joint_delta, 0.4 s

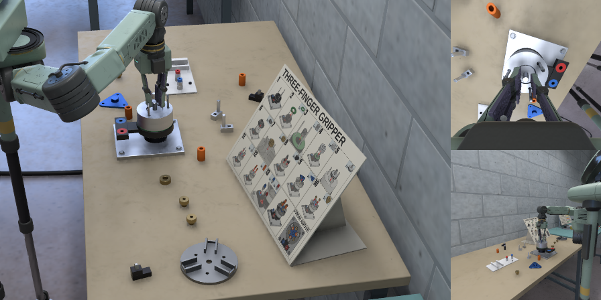R joints 58 109 -69 130 -63 93 -44, 548 68 133, 1 -1 -100, -87 -50 0, 18. Torso joints 618. Base. Camera 825 -1555 1139, -4 81 -58, 100 7 3

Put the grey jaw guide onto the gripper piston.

R506519548463542538484500 B500500500
